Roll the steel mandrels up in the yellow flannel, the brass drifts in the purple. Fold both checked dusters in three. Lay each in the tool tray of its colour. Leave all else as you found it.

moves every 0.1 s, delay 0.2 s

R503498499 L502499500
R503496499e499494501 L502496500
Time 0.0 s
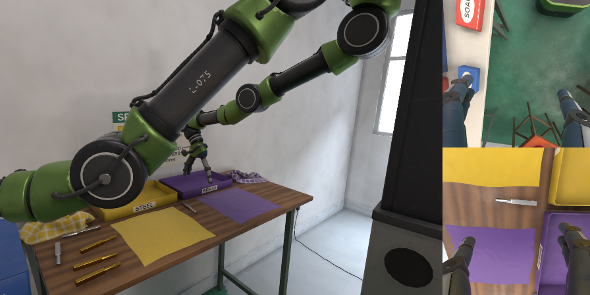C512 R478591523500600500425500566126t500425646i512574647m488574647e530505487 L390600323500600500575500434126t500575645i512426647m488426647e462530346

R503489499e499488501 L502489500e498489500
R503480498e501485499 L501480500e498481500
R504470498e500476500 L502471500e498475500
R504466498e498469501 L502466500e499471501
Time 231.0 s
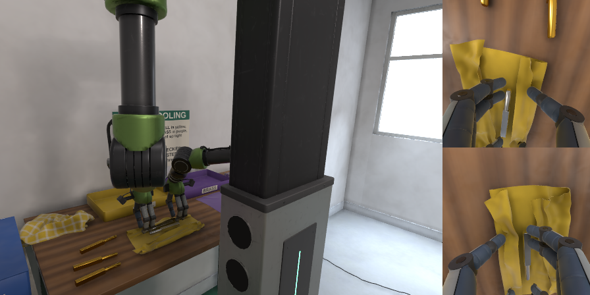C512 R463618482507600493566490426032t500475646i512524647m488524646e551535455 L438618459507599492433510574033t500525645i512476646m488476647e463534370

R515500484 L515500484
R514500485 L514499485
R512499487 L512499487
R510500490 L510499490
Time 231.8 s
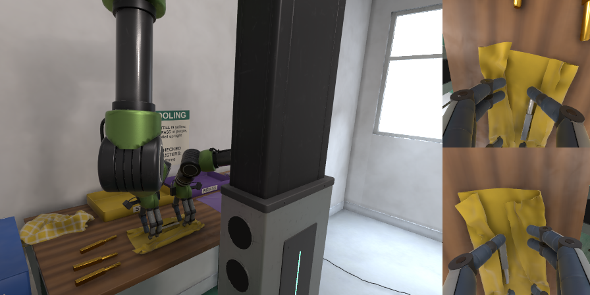C512 R470618474507599492566490426032t500475646i512524647m488524646e559534455 L445618451507599492433510574033t500525645i512476646m488476647e463533362

hold
hold
R506493499501500501500 L501494495501500501500
R513487499503500502500 L502488490502500502500
R525484500504500504500 L502484481504500503500
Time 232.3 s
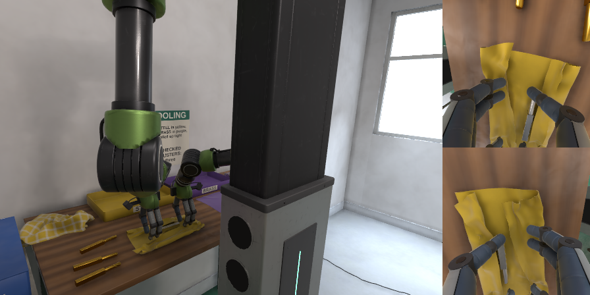C512 R470617474507599492566490426032t500475646i512524647m488524646e559534455 L445617451507599492433510574033t500525645i512476646m488476647e463533361

R535486501505500505500 L502485473505500504500
R541491503505500504500 L502489467505500505500
R540494504504500504500 L501493466504500504500
R534497505503500503500 L500496471503500503500
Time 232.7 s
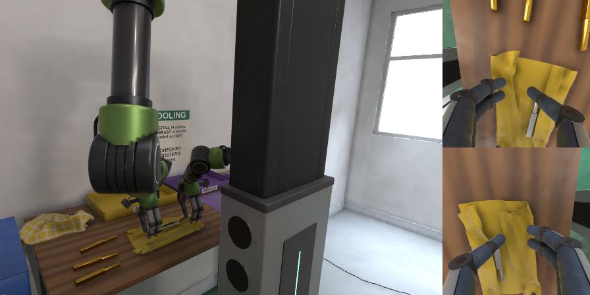C512 R479613474502600497566496425032t500475646i512524647m488524646e571531454 L445613444503600497433504574032t500525645i512476646m488476647e463530351

R526498505 L499498478502500502500
L499499487
R507500502
R502500501
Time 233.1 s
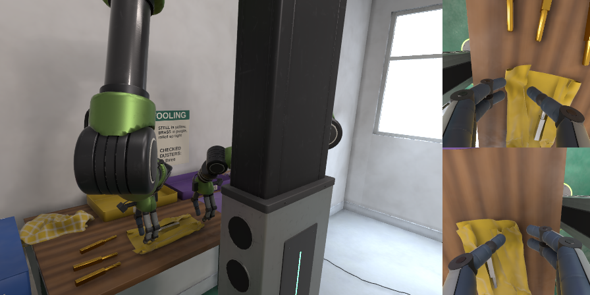C512 R488612475500600500567500425032t500475646i512524647m488524646e580527452 L445612436500600500433500574032t500525645i512476646m488476647e464526343

hold
hold
hold
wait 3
R500500501
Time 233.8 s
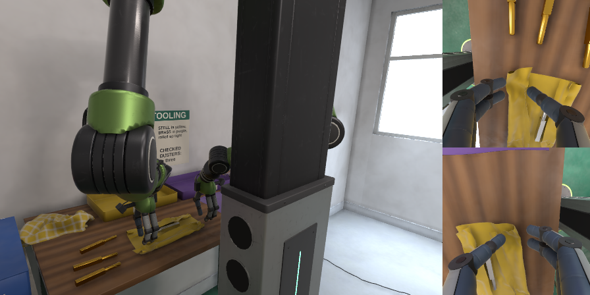C512 R489612476500600500567500425032t500475646i512524647m488524646e581527452 L444612435500600500433500574032t500525645i512476646m488476647e464526342

hold
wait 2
R494500501497499499500t500504500i500495500m500496500 L500500505499500497500t500496500i500504500m500504500
R487500501494499498500t500512500i500488500m500489500 L500501513498500494500t500488500i500512500m500512500
R477501503490499497500t500503500i500498500m500499500 L499501523496501490500t500494499i500504499m500505499
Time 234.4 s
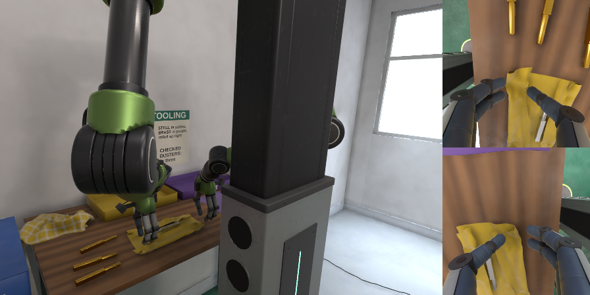C512 R489612476500600499567499425031t500475646i512523647m488523646e580527452 L444612436501600499433501574031t500525645i512477646m488476647e464526343

R469501504487500496500t500510496i500492497m500492498 L498501531495501487500t500498500i500502500m500502500
R464502505485499496500t500504500i500495500m500495500 L496502536495501485500t500499500i500501500m500501500
R461502506486499496500i500496501m500496501 L495502538495501486500t500489496i500509497m500509497
R461502506488499497500i500498501m500497501 L495503538496501488500t500498500i500503500m500503500
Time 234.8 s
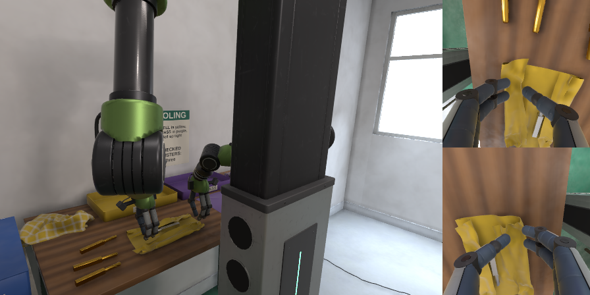C512 R480613477504599487567488427012t500486644i512514646m488515646e570531450 L444613444513599494434513574019t500518645i512482646m488482646e467530353

R461502505491499497500t500507498i500494498m500494498 L495503538497501491500t500498500i500502500m500502500
R462503505494500498500t500501500i500499500m500498500 L494504538t500491497i500507498m500507498
R462504504 L493504537499500497500t500499500i500501500m500501500
R467506504t500497501 L493506531t500493497i500506498m500506498
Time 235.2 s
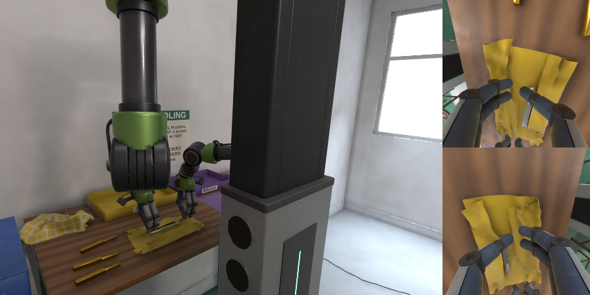C512 R467614479507596475567476430005t500489645i512511646m488511646e555534453 L443614458524597490437523574002t500509643i512490645m488490645e464534368

R474507503m500501500 L494508524t500503502i500498501m500498501
R484509501 L497510514t500497499i500503499m500503499
R493510499 L499510506t500506503i500496502m500496502
L501507501i500497502m500497502
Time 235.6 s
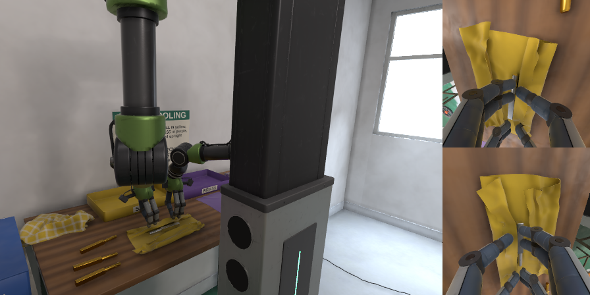C512 R459616480508596474567476430008t500487645i512512647m488512646e545535456 L441616465525596489437525574001t500508643i512491645m488491645e462535378

hold
R501501499 L501501499
hold
hold
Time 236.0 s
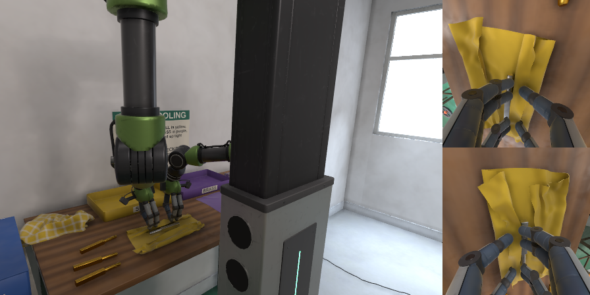C512 R458618480507596474567476429008t500487645i512512647m488513646e544535456 L441618465525596490437524574008t500513645i512488647m488488647e461535379

R502500498 L502500498
R504500496 L504500496
R506500494 L506500493t500501501
R508500492 L508500491
R509500491t500499501 L509500490t500502501
R510500490 L510500490
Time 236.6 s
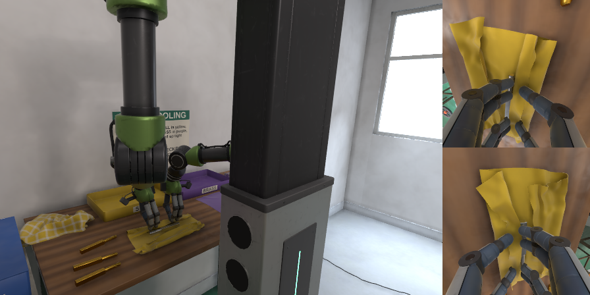C512 R459618479507596474567476429008t500487645i512512647m488513646e546535456 L442618464525596490437524574008t500513645i512488647m488488647e462535377

R510500490 L510500490t500501500
R510501489 L509500490
R510501489 L509500490t500499499
R510501489 L509500490
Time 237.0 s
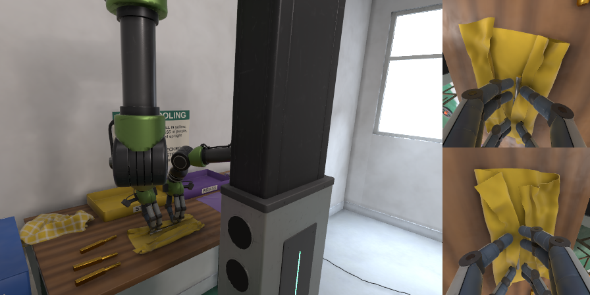C512 R462618476507596474567476429009t500486646i512512647m488513646e549535455 L445618461525596490437524574009t500514646i512488647m488488647e462535374

R510501490t500499500 L509500491
R508500492 L508499492
R506500493 L507499494
R505500495 L505500495
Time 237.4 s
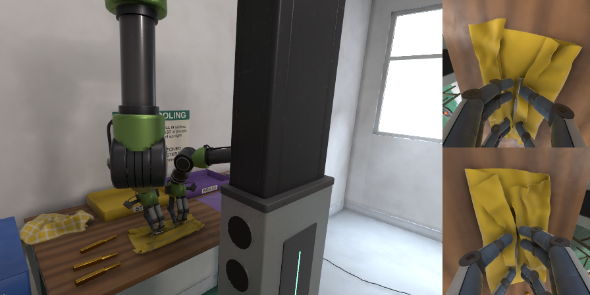C512 R464618473507596474567476429009t500486646i512512647m488513646e552535455 L447618458525596490437524574009t500514645i512488647m488488647e463534370

Rt500501500 L504500496
Lt500500501
Rt500501499
Rt500501499
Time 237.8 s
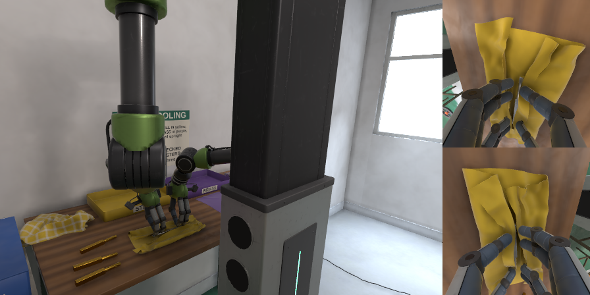C512 R466618471507596474567476429009t500485646i512512647m488513646e554535454 L449618457525596490437524574009t500514645i512488647m488488647e463534369

hold
Rt500501500
R501495499t500491500i500509500m500509500 L500496499t500508499i500492500m500492500
R503488499t500487500i500511500m500510500 L500488497t500513499i500489500m500489500
R508485499t500489500m500509500 L500484492501500501500t500510499
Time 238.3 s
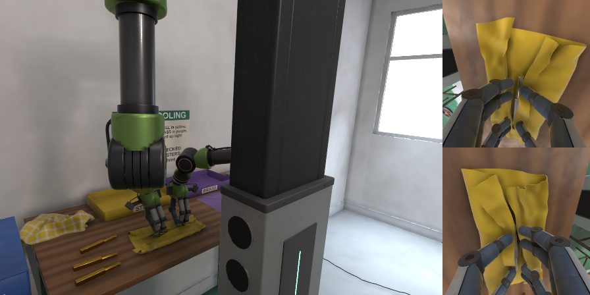C512 R466618471507596474567476429012t500485645i512514647m488514646e554535454 L449618457525596490437524574012t500515646i512486647m488486647e463534369

R515488499502500501500t500496500 L500486485501500502500t500504500
R523493500505500502500 L499492475502500505500
R531497500510500503500t500501500 L498497467503500510500
R535499501514501504500 L498500461505499513500
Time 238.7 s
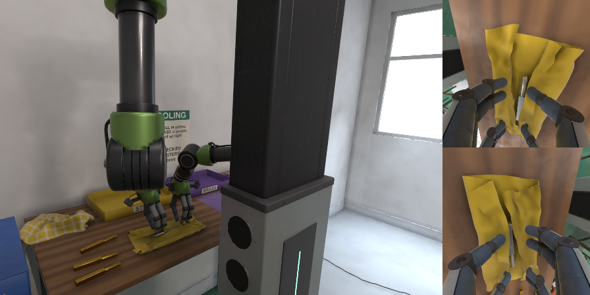C512 R469614471507597476567478429030t500475645i512523647m488523646e559534453 L448614453523597491437522574030t500525645i512477647m488477647e464533364

R537501501516501504500 L497501459506499516500
R534501501516501505500 L497501462506499515500
R528501501513500504500 L497501469505500513500
R519501501509500503500 L498501478504500509500
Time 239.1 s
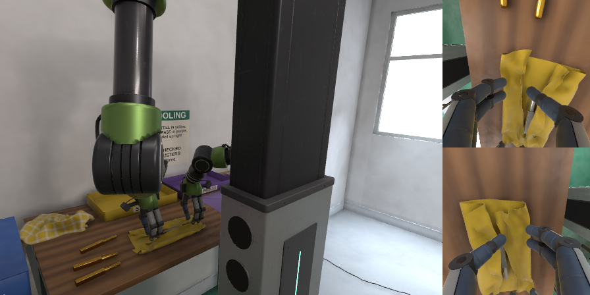C512 R480614472503600492567492426030t500476645i512523647m488523646e572531453 L447614441508600497434508574030t500524645i512477647m488477647e464529349

hold
hold
R501500501501500500500 L499500499500500501500
hold
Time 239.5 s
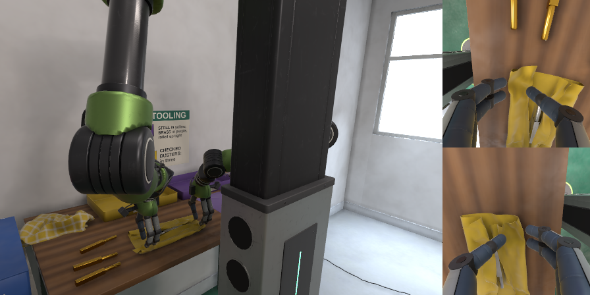C512 R485615472500600499567500426030t500476645i512523647m488523646e577529455 L446615436500600500433500574030t500524645i512477647m488477647e462526343

R501500500
hold
R500500500t500504500i500495500m500496500 L501500500t500496500i500504500m500504500
R496500501m500495500 L503500503t500495500i500505500m500505500
R491500502t500504500i500494500 L505501508t500495500i500505500m500505500
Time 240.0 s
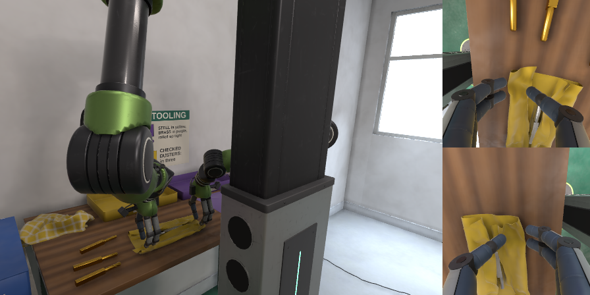C512 R485615472500600500567500426030t500476645i512523647m488523646e577529455 L446615436500600500433500575030t500524645i512477647m488477647e462526343

R486502503t500504500i500494500m500495500 L507502513t500495500i500505500m500505500
R483503504t500504500i500494500m500495500 L509503517t500495500i500505500m500505500
R482505505t500504500i500494500m500495500 L509505518t500495500i500505500m500505500
R483507504t500504500i500495500m500495500 L509506517t500495500i500505500m500505500
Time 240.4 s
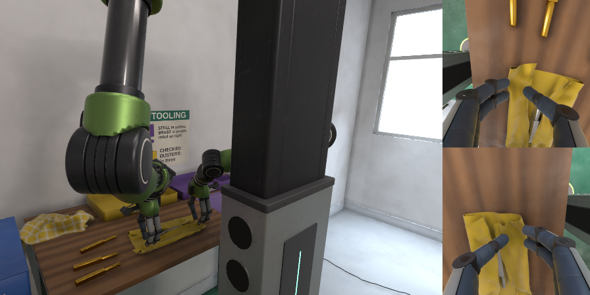C512 R482615473500600500567500426016t500482645i512515647m488516647e574530455 L448615439500600500433500575016t500517645i512484647m488484647e460527346

R486508503t500504500m500495500 L507508514t500495500i500505500m500505500
R490510502t500504500m500496500 L505509511t500494498i500505498m500505498
R494511501t500501500i500498499m500499500 L503512507t500498500i500502500m500502500
R496512500t500504498i500496498m500497498 L502512505t500495498i500504499m500504499
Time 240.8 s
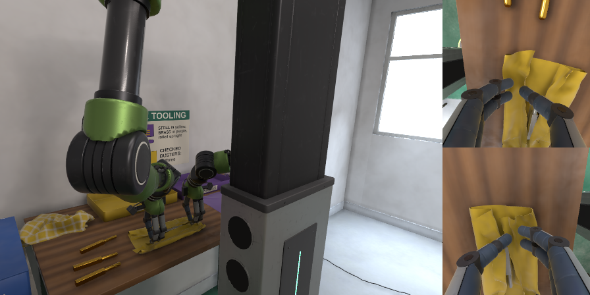C512 R477618475500600500567500426007t500487645i512510647m488511647e569532455 L450618444500600500433500575004t500511645i512490646m488490646e458530351

R498511499t500502500i500499500m500499500 L501511503t500501501i500500501m500500501
R499509499t500502499i500498499m500498499 L501509501
Rt500505498i500495498m500495498
Rt500508496i500493497m500493497 L501503500
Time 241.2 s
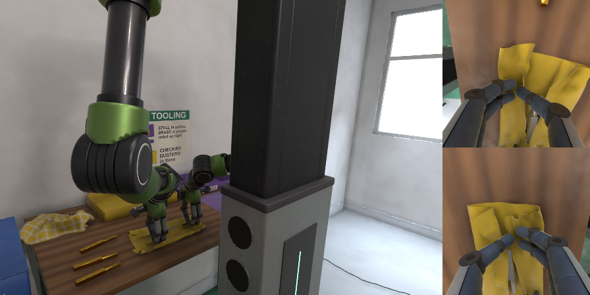C512 R476621475500600500567500426002t500489645i512508646m488509646e566532455 L451621445500600500433500575000t500509645i512491646m488491646e458530353

Rt500506497i500495498m500495498
Rt500503499
Rm500499500
Rt500501500i500499500
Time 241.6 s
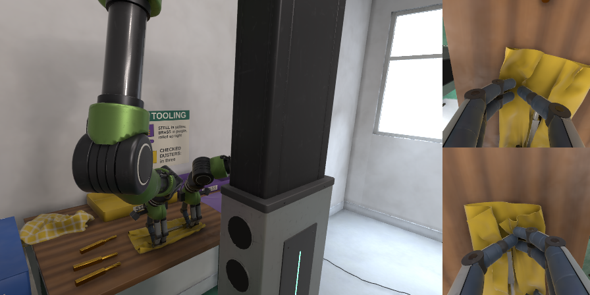C512 R476622475500600500567500426000t500494642i512504644m488505644e566532455 L451622445500600500433500575002t500510645i512491647m488491647e458531354

R502500499 L501500499
R504500496t500500501 L502500496t500501500
R508500493i500499500m500500501 L505500493
R512500489t500499501i500500501 L508500490
R515500486m500501501 L510500487
R517500484t500499501i500500501 L511500486
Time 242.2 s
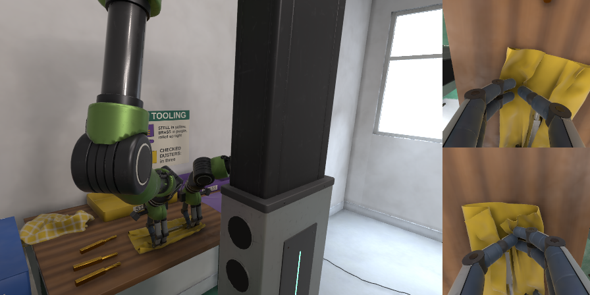C512 R477622473500600500567500426000t500493643i512504645m488505645e568532456 L451622444500600500433500575003t500511645i512491647m488491647e457530352

R517500484t500498501i500501501 L511500485
R517500484m500501501 L511500486
R517500484 L511501486
R516500484 L511500486
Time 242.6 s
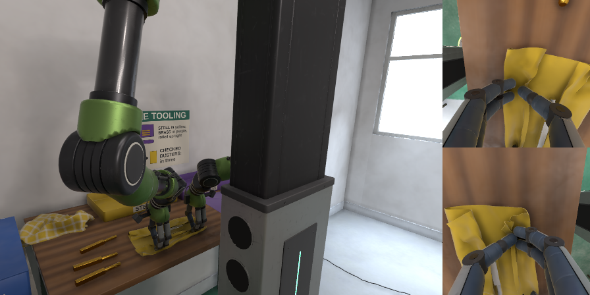C512 R483622468500600500567500426000t500492644i512505646m488505646e572530459 L455622439500600500433500575003t500511645i512491647m488491647e454529349

R517500484 L511500486
R517500484t500499501 L511500485
R517500484m500501500 L511501485t500499500
R517500484 L511500486
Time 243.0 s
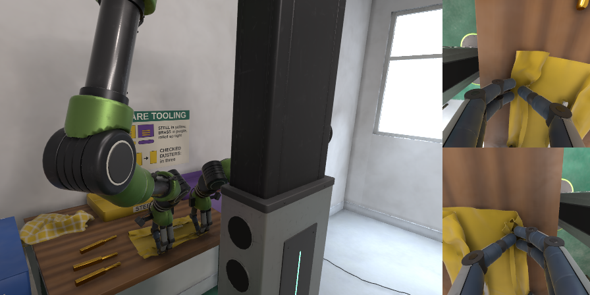C512 R487622463500600500567500426000t500491645i512505646m488506646e576529463 L458622435500600500433500575003t500511645i512491647m488491647e450528347

R516501485 L511500487
R515501486 L509500487
R513501488t500499500i500504500m500503500 L507500490
R510501491 L506501492
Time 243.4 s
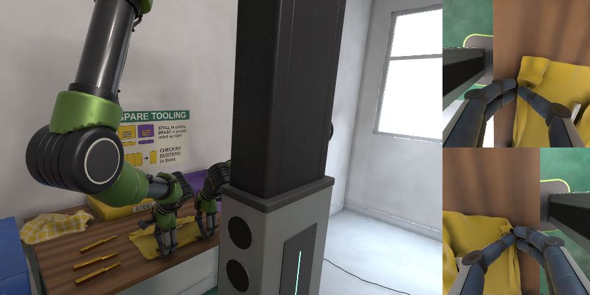C512 R492622458500600500567500426000t500490645i512505646m488507646e577528469 L461622431500600500433500575003t500511645i512491647m488491647e445526346

R507501494i500504500 L504501495
hold
L501500498
hold
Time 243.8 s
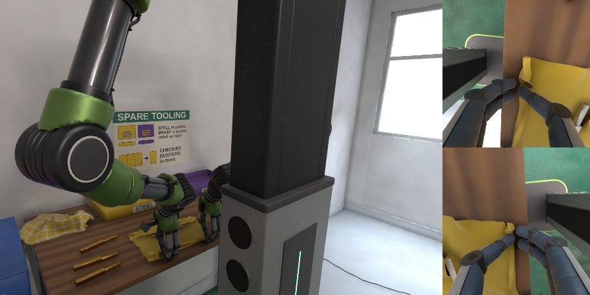C512 R495622456500600500567500426003t500489645i512509646m488509646e577527472 L463622429500600500433500575003t500511645i512491647m488491647e442526346

hold
Rt500501500
hold
hold
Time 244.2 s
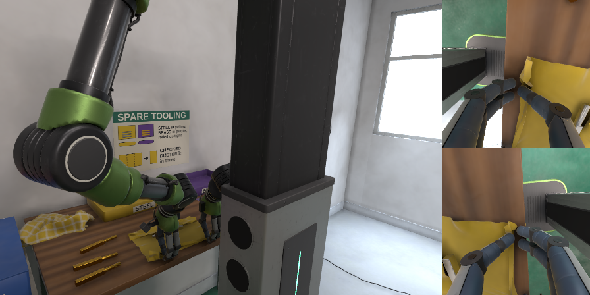C512 R495622455500600500567500426004t500489646i512510646m488509646e578527472 L463622428500600500433500575003t500511645i512491647m488491647e442526346

Rt500501500
R500500500t500496500i500505500m500505500 Lt500504500i500496500m500496500
R501496501t500486500i500512500m500513500 L500496499t500514500i500487500m500487500
R501491502t500485499 L498490499t500516500
R501485505t500488499 L495485499t500513500
R501482509t500497500 L490482499t500503500
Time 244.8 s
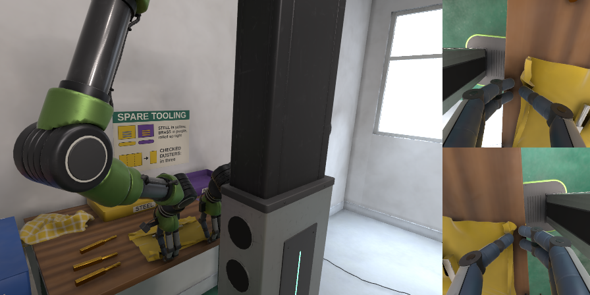C512 R495622456500600500567500426018t500481646i512516646m488517646e578527472 L463622428500600500433500575018t500519646i512484647m488484647e442526346

R501483514t500502500 L486484500t500498500
R500487517i500501500 L483487501
R499491516t500502500 L483491502
R499495514 L485495501
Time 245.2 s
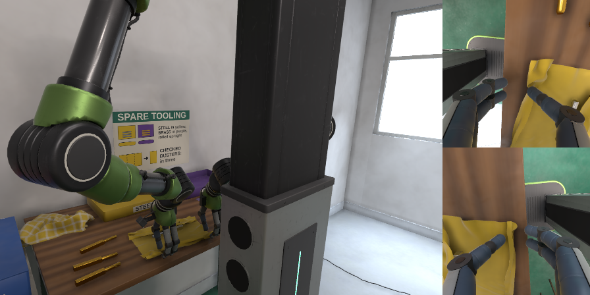C512 R495616459500600500567500426029t500476645i512521646m488522646e582526469 L460617428500600500433500575029t500525645i512478647m488478647e445524341

L490497501
R500499505
hold
hold
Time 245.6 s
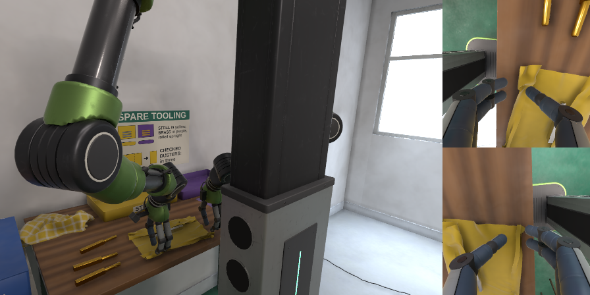C512 R495615463500600500567500426028t500477645i512522646m488522646e584525466 L456615429500600500433500575028t500524645i512478647m488478647e450524339

hold
hold
R496502497 L499502504
R492504495 L498504508
R487508492 L496509513
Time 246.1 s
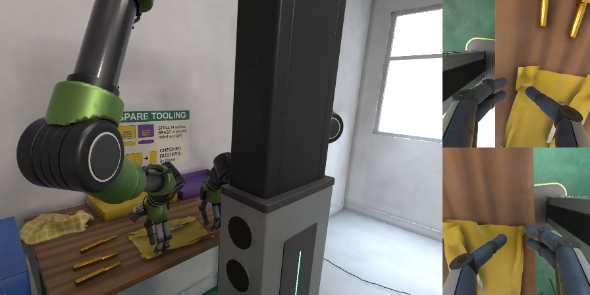C512 R495615463500600500567500426028t500477645i512522646m488522646e584525466 L455615429500600500433500575028t500523645i512478647m488478647e450524339

R485512492 L495513514
R486515493 L496515512
R491516496 L498515509
R494514498 L499513505
